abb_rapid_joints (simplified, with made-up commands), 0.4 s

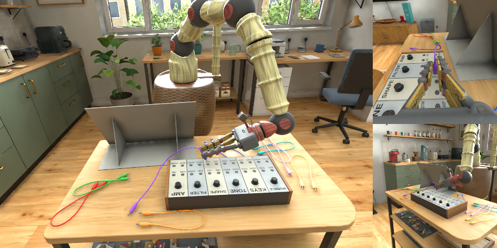R joints -30 50 28 72 -53 84 -26, 589 68 118, -1 -92 -39, -100 0 1, 10. Torso joints 246. Base. Camera 1210 -8 576, -88 1 -48, 3 100 -4
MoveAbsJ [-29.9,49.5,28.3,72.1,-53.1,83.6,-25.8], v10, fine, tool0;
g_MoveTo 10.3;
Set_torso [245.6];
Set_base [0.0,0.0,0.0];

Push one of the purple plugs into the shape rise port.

MoveAbsJ [-30.0,50.1,28.4,71.8,-53.0,83.3,-25.4], v20, fine, tool0;
g_MoveTo 7.2;
Set_base [0.0,0.1,0.0];
